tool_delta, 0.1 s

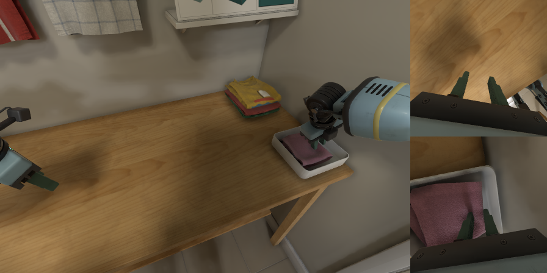R 386 482 451, 34 93 13, 87 -37 33, 22. L -363 376 239, 7 97 21, 88 4 -47, 43. Base. Head 0 45. Camera 521, 0 71 71, 100 0 0

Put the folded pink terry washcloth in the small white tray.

R500502498 L500500500 B500500500
